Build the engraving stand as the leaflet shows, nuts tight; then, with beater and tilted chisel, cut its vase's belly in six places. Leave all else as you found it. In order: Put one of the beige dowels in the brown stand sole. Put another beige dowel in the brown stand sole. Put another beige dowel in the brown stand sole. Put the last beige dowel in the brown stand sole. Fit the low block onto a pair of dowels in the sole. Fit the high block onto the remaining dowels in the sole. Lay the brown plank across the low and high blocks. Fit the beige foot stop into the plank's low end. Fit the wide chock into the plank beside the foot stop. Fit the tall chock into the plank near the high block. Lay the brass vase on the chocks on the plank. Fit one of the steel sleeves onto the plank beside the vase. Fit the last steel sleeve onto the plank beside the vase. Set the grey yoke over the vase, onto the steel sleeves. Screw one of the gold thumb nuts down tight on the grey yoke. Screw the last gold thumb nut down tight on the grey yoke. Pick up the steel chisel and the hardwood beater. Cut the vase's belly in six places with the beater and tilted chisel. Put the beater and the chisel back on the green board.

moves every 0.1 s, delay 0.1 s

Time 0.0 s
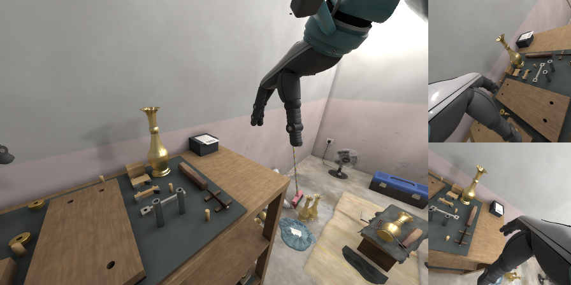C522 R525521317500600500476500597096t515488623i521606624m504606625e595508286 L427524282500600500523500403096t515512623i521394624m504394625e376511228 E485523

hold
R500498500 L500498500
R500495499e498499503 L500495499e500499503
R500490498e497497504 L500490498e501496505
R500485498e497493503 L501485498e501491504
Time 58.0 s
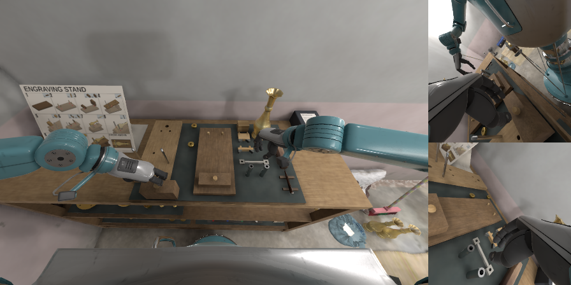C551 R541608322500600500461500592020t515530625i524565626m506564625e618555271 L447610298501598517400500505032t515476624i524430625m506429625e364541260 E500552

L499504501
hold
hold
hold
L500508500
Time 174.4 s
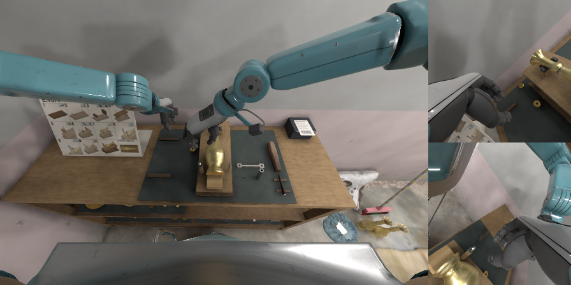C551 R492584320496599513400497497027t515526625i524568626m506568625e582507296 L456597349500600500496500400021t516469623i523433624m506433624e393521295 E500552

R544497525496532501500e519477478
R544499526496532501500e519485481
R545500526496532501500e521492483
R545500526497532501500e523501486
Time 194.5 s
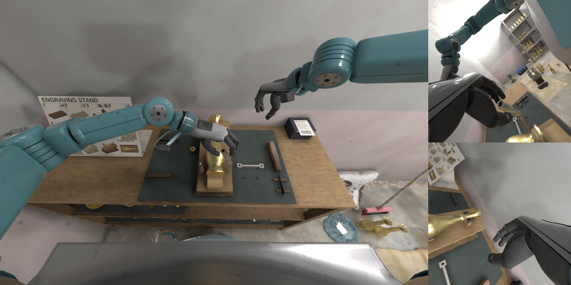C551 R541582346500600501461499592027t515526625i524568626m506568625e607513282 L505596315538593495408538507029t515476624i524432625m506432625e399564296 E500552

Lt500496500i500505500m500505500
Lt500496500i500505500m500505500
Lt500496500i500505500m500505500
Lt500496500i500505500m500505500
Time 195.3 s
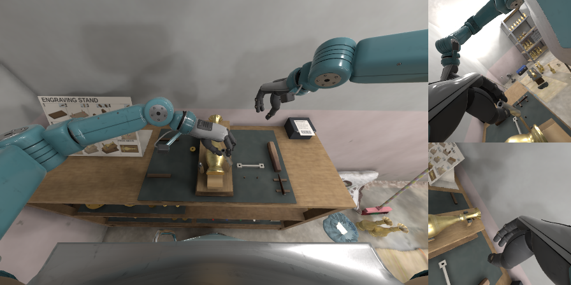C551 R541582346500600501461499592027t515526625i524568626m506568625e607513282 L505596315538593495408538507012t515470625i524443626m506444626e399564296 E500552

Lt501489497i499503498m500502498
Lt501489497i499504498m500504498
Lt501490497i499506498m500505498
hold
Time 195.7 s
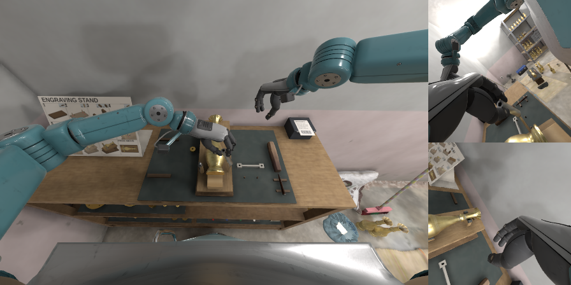C551 R541582346500600501461499592027t515526625i524568626m506568625e607513282 L505596315537593495408538507009t515467624i524442625m507443625e399564296 E500552

hold
L501499499501500502500m499505498
L503499499502500503500
L504499498503499505500
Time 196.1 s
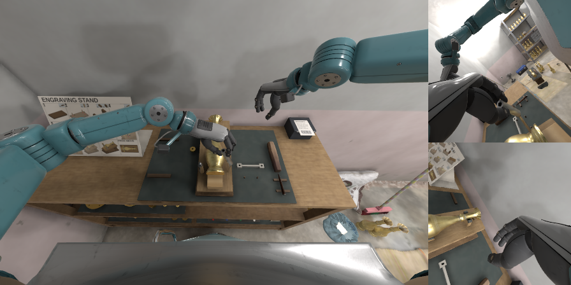C551 R541582346500600501461499592027t515526625i524568626m506568625e607513282 L505596315537593496407537508009t515467624i524443625m507444625e399564297 E500552

L505499497504499506500
L506499497505499508500
L506498496505498509500
L507498496505498509500
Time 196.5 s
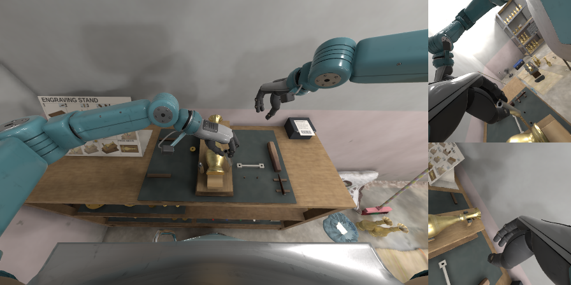C551 R541582346500600501461499592027t515526625i524568626m506568625e607513282 L507596314528596501404528508009t515467624i524443625m506444625e402560300 E500552

L507498496505499509500
L507499496505499509500
L506499496505498509500
L506500496505498508500
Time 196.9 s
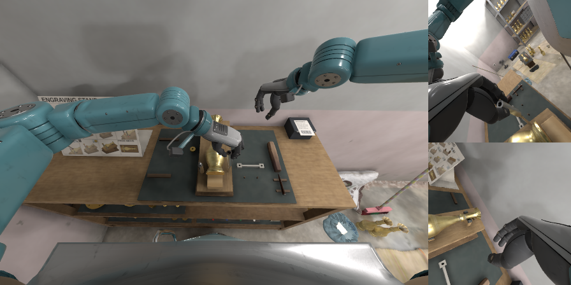C551 R541582346500600501461499592027t515526625i524568626m506568625e607513282 L510595313514599510401513507009t515467624i524443625m506444625e409553305 E500552

L506499496505499507500e515487508
L505499497504499506500
L504500498502499505500
hold
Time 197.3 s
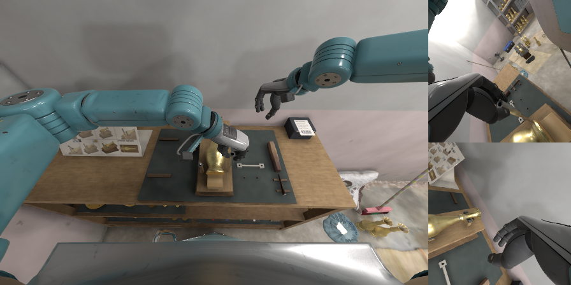C551 R541582346500600501461499592027t515526625i524568626m506568625e607513282 L511595311503598517400502506009t515467624i524443625m506444625e415549307 E500552

L500500500501500501500
hold
hold
hold
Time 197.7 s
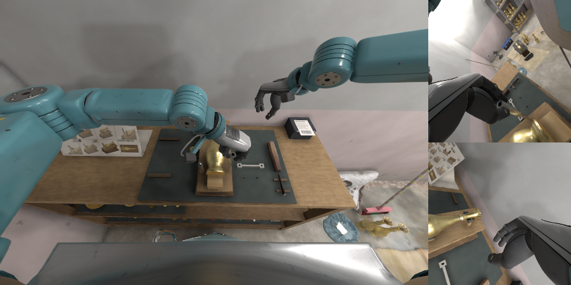C551 R541582346500600501461499592027t515526625i524568626m506568625e607513282 L512595311502598518400501506009t515467624i524443625m506444625e415549307 E500552

L500500501
L499500501
L499501501
L500502501
L500503501
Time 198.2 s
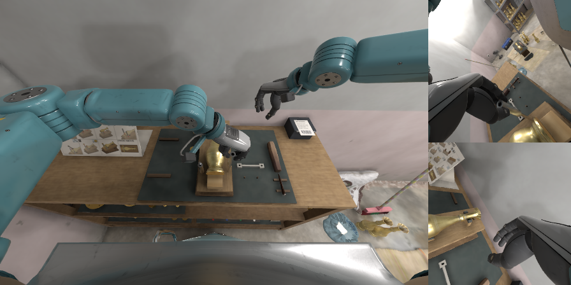C551 R541582346500600501461499592027t515526625i524568626m506568625e607513282 L511595312502598518400501506009t515467624i524443625m506444625e415549307 E500552

L500503500
L500502500
L500502500
L500503500
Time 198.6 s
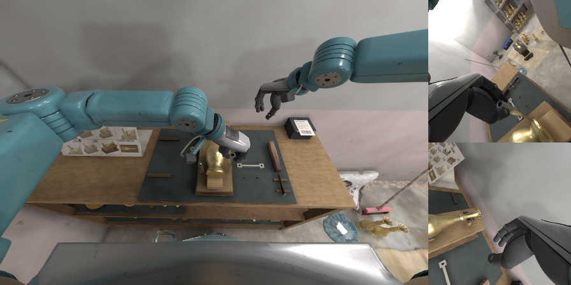C551 R541582346500600501461499592027t515526625i524568626m506568625e607513281 L511596312502598518400501506009t515467624i524443625m506444625e415550307 E500552

L500503501
L500504501
L500503501
hold
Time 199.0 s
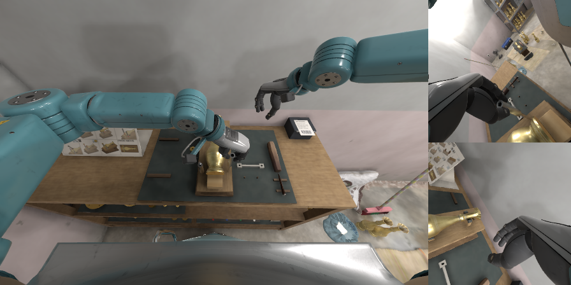C551 R541582346500600501461499592027t515526625i524568626m506568625e607513281 L511598312502598518400501506009t515467624i524443625m506444625e415551307 E500552

hold
hold
hold
hold
L500507501
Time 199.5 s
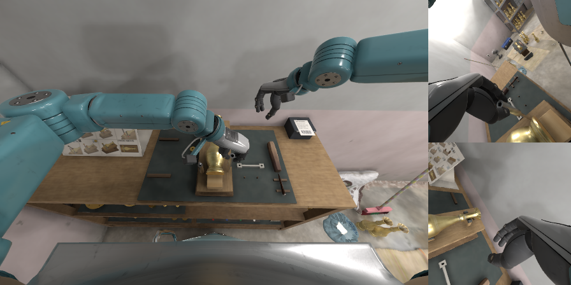C551 R541582346500600501461499592027t515526625i524568626m506568625e607513281 L511598312502598518400501506009t515467624i524443625m506444625e415551307 E500552

L500516502
L500521503501500500500
L500523504
L500524504
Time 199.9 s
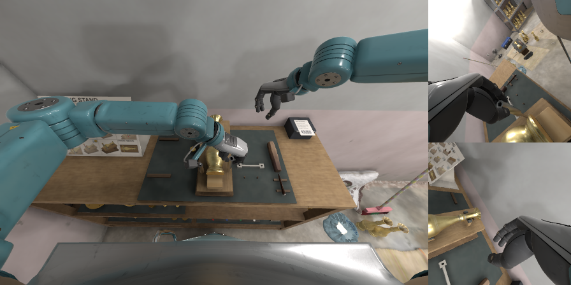C551 R541582346500600501461499592027t515526625i524568626m506568625e607513281 L511605313502598519400501506009t515467624i524443625m506444625e415554306 E500552

L500523504501500500500
L500523504502500500500
L501521503
L500516503
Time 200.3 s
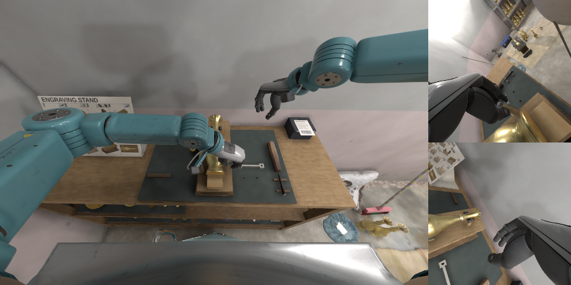C551 R541582346500600501461499592027t515526625i524568626m506568625e607513282 L512616315502598520400501506009t516467624i525443625m506444625e416561305 E500552

L500510502
L500505501
hold
hold
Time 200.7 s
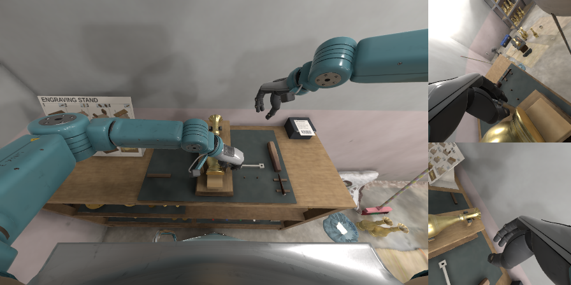C551 R541582346500600501461499592027t515526625i524568626m506568625e607513282 L512619316502598520400501506009t516467624i525443625m506444625e416563304 E500552

hold
Lt500495499i499503499m500502499
Lt500499500i500501500m500501500
Lt500501500i500499500m500499500
Lt500501500i500498500m500498500
Lt500502500i500497500m500497500
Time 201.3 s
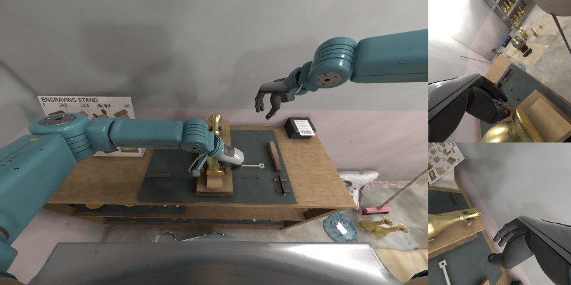C551 R541582346500600501461499592027t515526625i524568626m506568625e607513282 L512619316502598520400501506012t515469625i525442626m506443626e416563304 E500552

Lt500503500i500497500m500497500
Lt500507500i500491500m500490500
Lt500505500
Lt500502500i499495500
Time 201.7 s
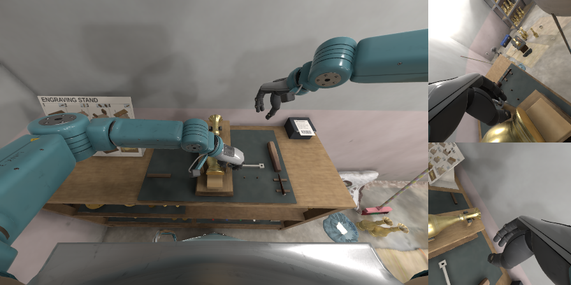C551 R541582346500600501461499592027t515526625i524568626m506568625e607513282 L512619316502598520400501506026t515474625i525434626m506434625e416563304 E500552

hold
hold
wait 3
R500510498500502500500t500503499i500497499m500499499e502510503 L500489498
R500523496500505500500t500508498i500495499m500497499e504518505 L500477497
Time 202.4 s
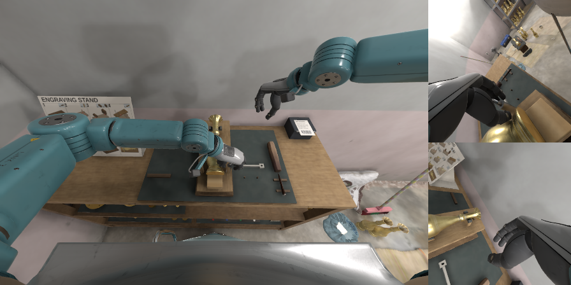C551 R541582346500600501461499592027t515526625i524568626m506568625e607515282 L512619316502598520400501506027t515474625i524432626m506432625e416562304 E500552

R502537494500508500500t500503500i500498500m500499500 L500464498
R502547492500510500500t500508498i499496499m500497499 L498457498
R501553491500511500500t501513496i499493498m500494498 L486457499498495499500e485474501
R500554491500511500500t500497501i500501500m500500501 L472464500497490499500e472478494
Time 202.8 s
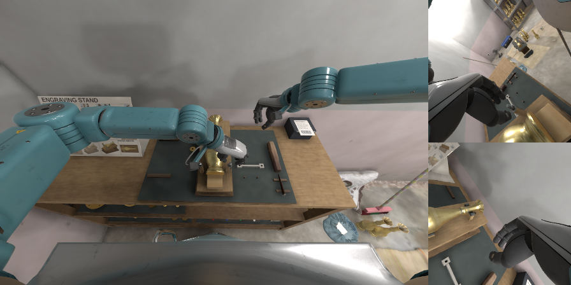C551 R541596344500600500471500596019t515531624i524564625m506566625e608522285 L511605315502598521400501506027t515474625i524432626m506432625e415556306 E500552

R501554491500512500500 L458479501495485499500e460489485
R501554491500512500500 L450493502494482499500e455496478
R501555490500511500500m500501500 L446500502494480498500e451498471
R502554491500511500500 L445500502494480498500
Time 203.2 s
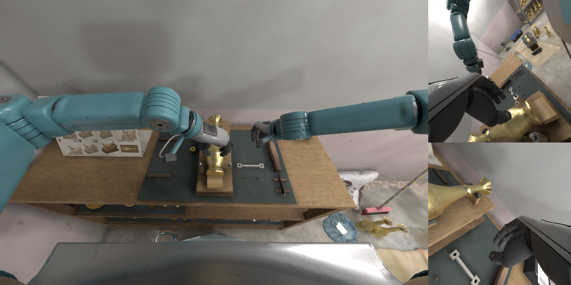C551 R542623339500600500490500599021t515529624i524565625m506565626e603541291 L492596315500599514402503482027t515474625i524432626m506432625e394550297 E500552

R501551492500510500500 L445501502494480499500
R501546494501508500500e487532504 L446503502494480499500
R501536496501505500500 L449510502494481499500
R500525498500502500500 L453520502495483499500
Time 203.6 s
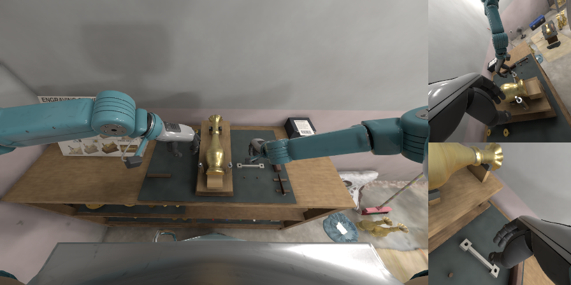C551 R542642337500600500502500600022t515529625i524565625m506565625e600552293 L472596316500600506410503456027t515474625i524432626m506432626e380549285 E500552

R500513499 L464534501496487500500
L477545501498491500500
L489547501499496500500
L497543500
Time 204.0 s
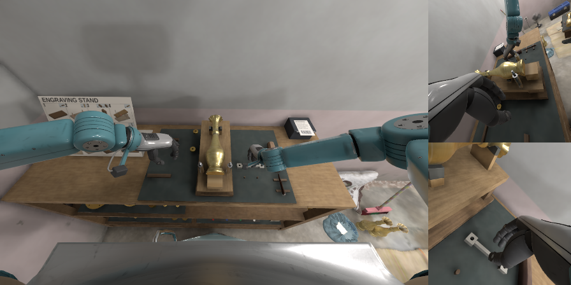C551 R542648336500600500504500600022t515529625i524565625m506565625e598557293 L456612317501600500421501439027t515474625i524432626m506432625e371554272 E500552

L500533500
L500523500
L500511500
hold
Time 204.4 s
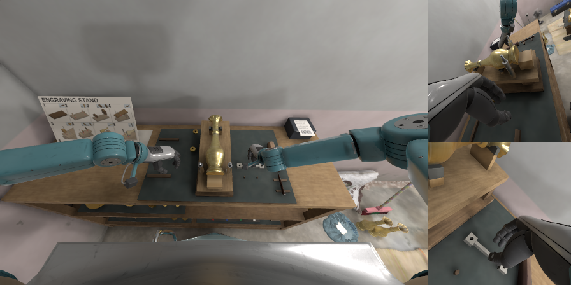C551 R542648336500600500504500600022t515529625i524565625m506565625e598557293 L455625317500600500421500439027t515474625i524432626m506432625e372559272 E500552

hold
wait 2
R500509500
R500517499
R500519499
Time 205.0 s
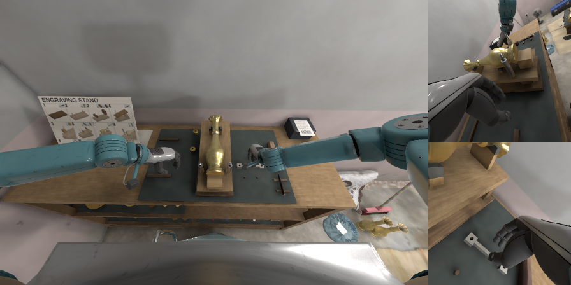C551 R542651336500600500504500600022t515529625i524565625m506565625e597559293 L455625317500600500421500439027t515474625i524432626m506432625e372559272 E500552

R500517500
R499511499
hold
hold
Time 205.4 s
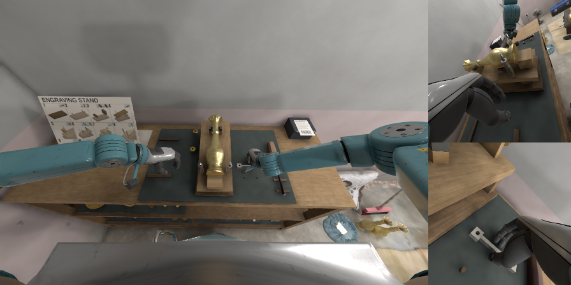C551 R542656336500600500504500600022t515529624i524565625m506565625e596563292 L455625317500600500421500439027t515474625i524432626m506432625e372559272 E500552

hold
Rt501506500i500496500m500495500
hold
Rt501506500i500495500m500495500
Rt501507499i500495500m500495500
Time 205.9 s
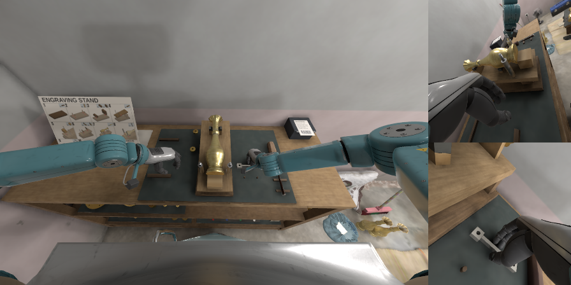C551 R542656336500600500504500600015t514531625i524561625m506561625e596562293 L455625317500600500421500439027t515474625i524432626m506432625e372559272 E500552

R501502501t501508499i500495500m500495500
Rt501508499i500495500m500495500
Rt501508499i500495500m500495500
Rt501507499i500495500m500500499
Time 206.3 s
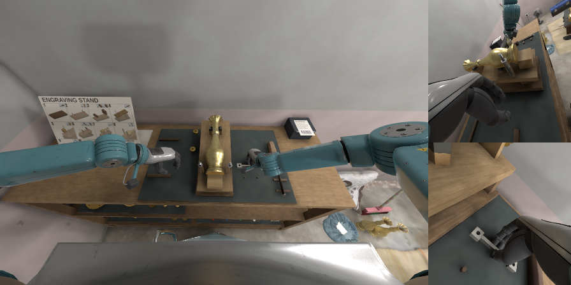C551 R542656336500600500504500600007t514534625i524556626m506556626e596562292 L455625317500600500421500439027t515474625i524432626m506432625e372559272 E500552

Rt501506499i500500499
Rt501507498i499498499m500497499
Rt501511496i499496498m500495498
Rt502513495i499494498m500494498
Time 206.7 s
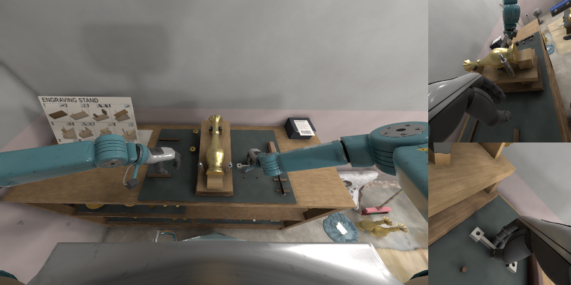C551 R542656336500600500504500600004t515535625i524555625m507555625e596562292 L455625317500600500421500439027t515474625i524432626m506432625e372559272 E500552

hold
Rm499495498
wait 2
R501490500e502491502
R501478500e505483503
R500464501e510476501 Le500497502
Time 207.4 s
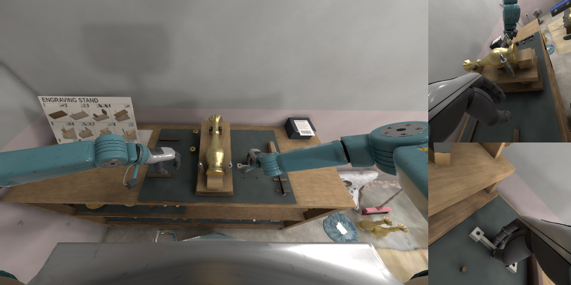C551 R542655336500600500504500600004t515536624i524554625m506554625e596561293 L455625317500600500421500439027t515474625i524432626m506432625e372559272 E500552

R500455500e512472499
R500448500e513467498
R500446500e511467497
R499445500e511467495
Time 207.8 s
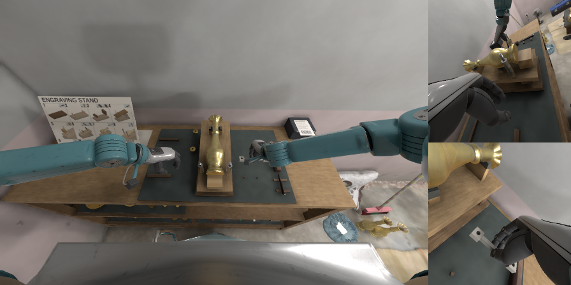C551 R542634336500600500504500600004t515536624i524554625m506555625e602546292 L455625317500600500421500439027t515474625i524432626m506432625e372558273 E500552

R498445499e508466495
R493447496501500500500
R484451492
R472462485502500500500 L500500500
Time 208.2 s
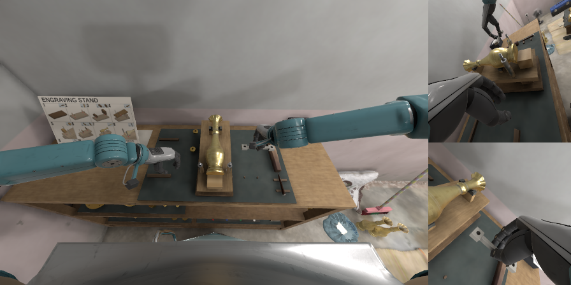C551 R540611335500600501504499600004t515536624i524554625m506555625e604534290 L455625317500600500421500439027t515474625i524432626m506432625e372558273 E500552

R461474479504500499500e472489519
R454487475505500499500e458495526
R452496473505500500500e451500527
R452500473505500501500
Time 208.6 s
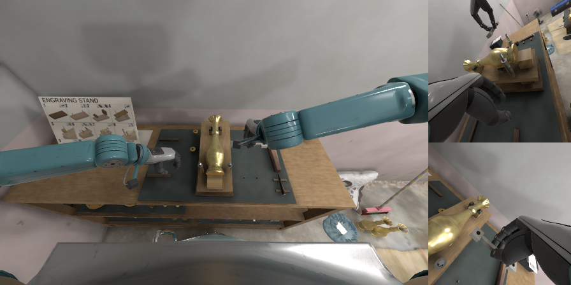C551 R523602326500600507504493600004t515536624i524554625m506555625e589531300 L455625317500600500421500439027t515474625i524432626m506432625e372558273 E500552

R452499474505500501500
R454501475504500500500t501511497m500494497
R460503478504500500500e446509510
R473509486
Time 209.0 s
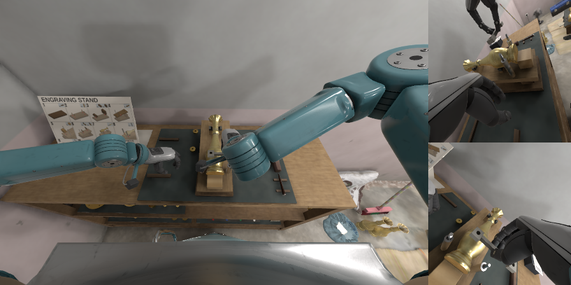C551 R503602316500599514504486599004t515536624i524554625m507554625e565536307 L455624317500600500421500439027t515474625i524432626m506432625e372558273 E500552

R486514494501499500500
R495511499
hold
hold
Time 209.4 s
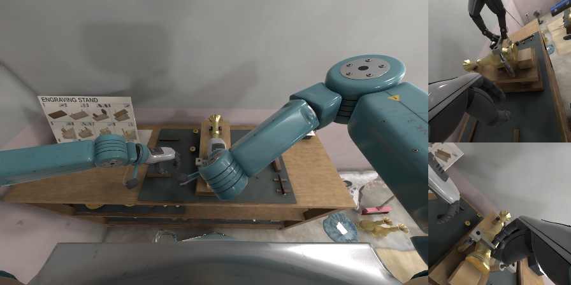C551 R497606314500599516503484599004t515536624i524554625m507554625e560539308 L455624317500600500421500439027t515474625i524432626m506432625e372558273 E500552

hold
hold
R501500500503501499500
R501501500506502498500
R500502499
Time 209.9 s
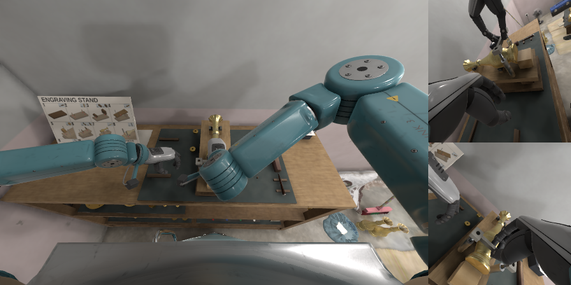C551 R498606314501598519504481598004t515536624i524554625m507554625e558539308 L455624317500600500421500439027t515474625i524432626m506432625e372558273 E500552

R499502500
R500503501
R500505501
R500507501
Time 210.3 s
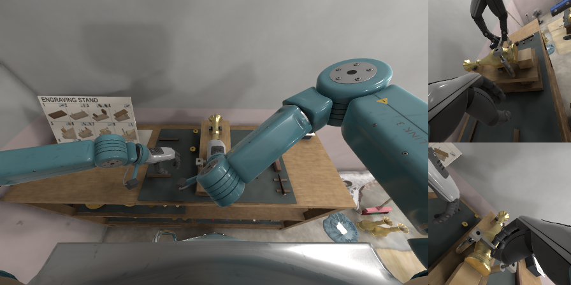C551 R498607314502598521505479598004t515536624i524554625m507554625e557540308 L455624317500600500421500439027t515474625i524432626m506432625e372558273 E500552

R500507501
R500504501
hold
hold
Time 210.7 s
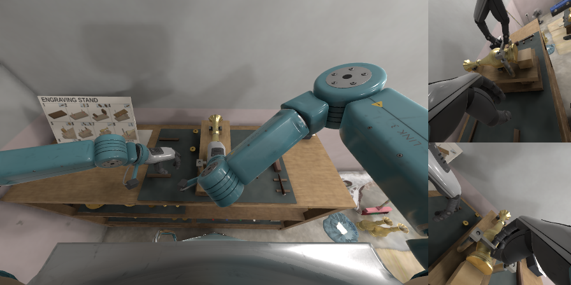C551 R498610314502598521505479598004t515536624i524554625m507554625e557542308 L455624317500600500421500439027t515474625i524432626m506432625e372558273 E500552

R500502500501500499500
R500503501
R501502501
R501501501
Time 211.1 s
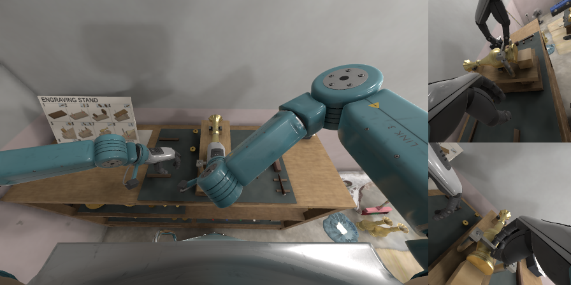C551 R498611315503598522504478597004t515536624i524554625m507554625e557542308 L455625317500600500421500439027t515474625i524432626m506432625e372558273 E500552

hold
hold
R499500500m499493497
R499501500
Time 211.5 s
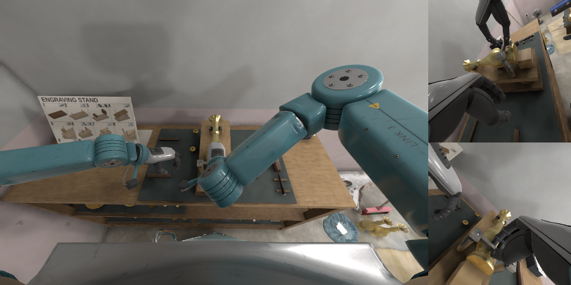C551 R498611315503598522504478597004t515536624i524554625m507554625e557543308 L455624317500600500421500439027t515474625i524432626m506432625e372558273 E500552

hold
R500500499
R501500500
hold
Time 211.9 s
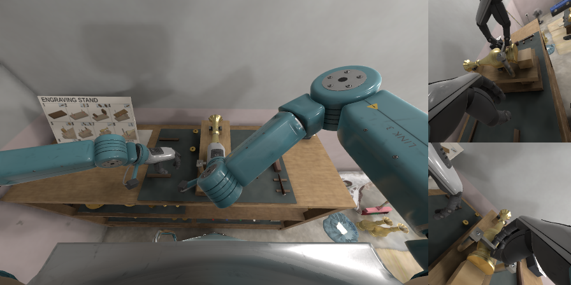C551 R498612315503598522504478597004t515536625i524554625m507554625e557543308 L455624317500600500421500439027t515474625i524432626m506432625e372558273 E500552

R500501501
R500502501
R500503500
R500503500500501500500e497499500
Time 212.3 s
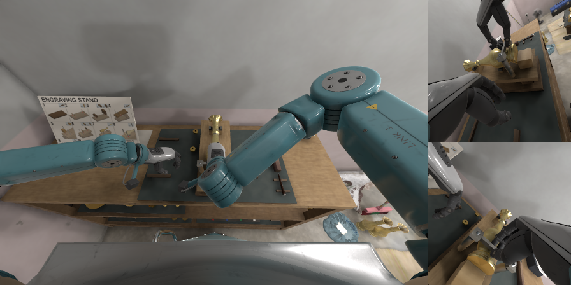C551 R498613315503598522504478597004t515536625i524554625m507554625e557544308 L455624317500600500421500439027t515474625i524432626m506432625e372558273 E500552

R500503500
hold
hold
R500500500
hold
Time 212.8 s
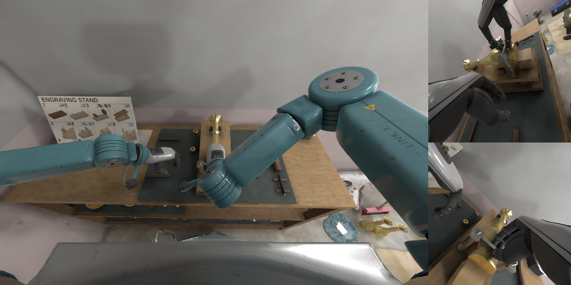C551 R498613315503598522505478597004t515536625i524554625m507554625e556543308 L455625317500600500421500439027t515474625i524432626m506432625e372558273 E500552

hold
Rt501506498i499498499m500496498
Rt501500500i500499500m500499500
Rt500499500i500501500m500501500
R500500500t500499500i500502500m500502500
Rt500498500i500503500m500502500
Rt500497500i500503500m500503500
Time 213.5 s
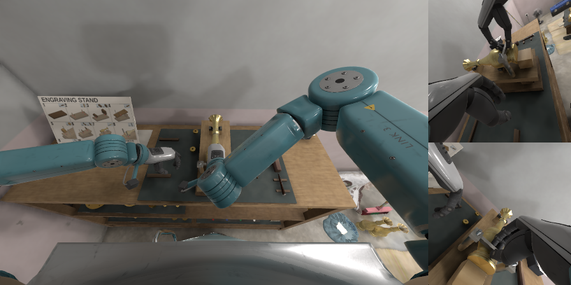C551 R498613315503598522505478597007t515534625i524556625m507556625e556543308 L455625317500600500421500439027t515474625i524432626m506432625e372558273 E500552

Rt500495500i500506500m500506500
Rt500495500
hold
Rt501497500
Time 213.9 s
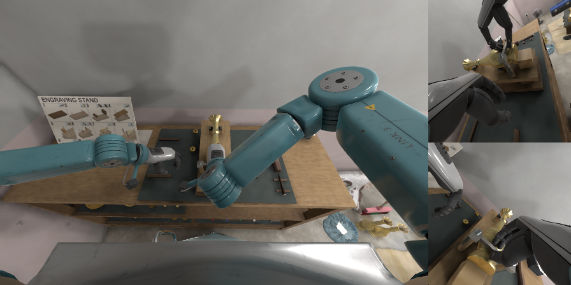C551 R498613315503598522505478597015t515531624i524561625m507561625e556543308 L455625317500600500421500439027t515474625i524432626m506432625e372558273 E500552

hold
hold
hold
R501491501500499500500 L503503510500496500500t500501500i500499500m500499500
R505481505500497500500t500499500 L506508522500491500500t500507500i500493500m500493500
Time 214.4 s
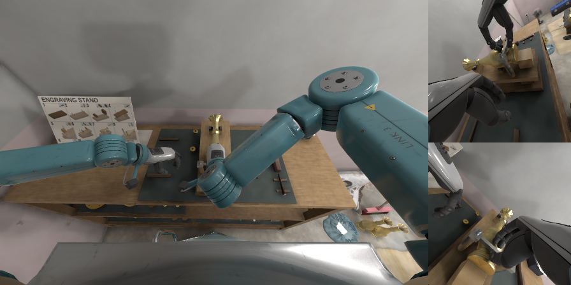C551 R498612315503598522505478597019t515528624i524562625m507562625e557543308 L456625318500600500422500437027t515474625i524432626m506432625e373559274 E500552

R514481519498492499500t500502500 L510513534500486500500t500508500i500492500m500492500
R523488532496487499500t500503500e549473494 L514516542500483500500
R533494537495481499500e564473486 L516517548500482500500
R541497533494476498500e570474478 L515518550501481501500
